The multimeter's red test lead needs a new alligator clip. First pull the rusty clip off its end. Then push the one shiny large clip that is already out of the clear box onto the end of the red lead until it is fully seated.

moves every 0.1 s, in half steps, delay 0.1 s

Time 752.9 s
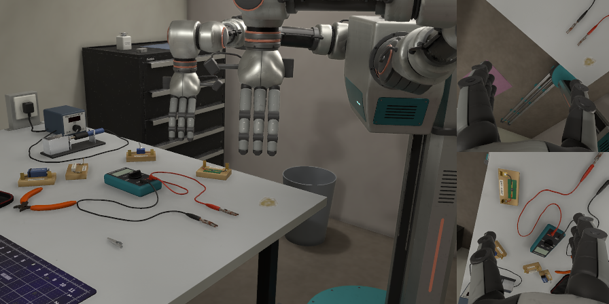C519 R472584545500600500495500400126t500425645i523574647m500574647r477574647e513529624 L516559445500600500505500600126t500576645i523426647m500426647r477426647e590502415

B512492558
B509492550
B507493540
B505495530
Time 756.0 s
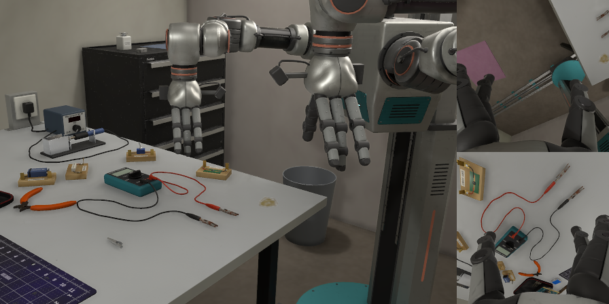C519 R475584519500600500517500401126t500424645i523600631m500574647r477600631e495529602 L539559431500600500483500599126t500576645i523398629m500426647r477398629e621502418

hold
R497502500503516488500t500505500m500496500 Lt500496500m500505500
R496504501508534474500t500510500m500490500 Lt500490500m500510500
R493506501510546464500t500512500m500489500 Lt500488500m500512500
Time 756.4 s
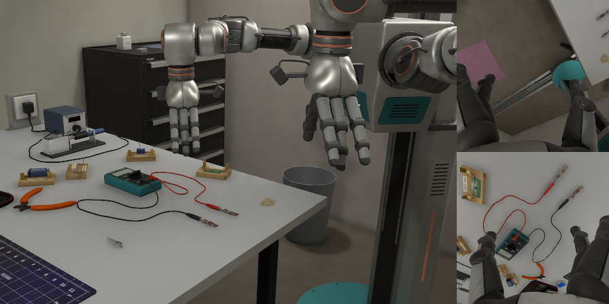C519 R474584519506600501509501400126t500427645i523602629m500571647r477603629e496529601 L539558431500600500483500599126t500573645i523398629m500429647r477398629e621502418

R491506502510554457500t500510499m500489499 Lt500490500m500511500
R492508503504558454500t500508499m500489499 Lt500492500m500511500
R494508505500558452500t500507500m500489500 Lt500493500m500511500
R493508508496558452500t500506500m500488500 Lt500494500m500511500
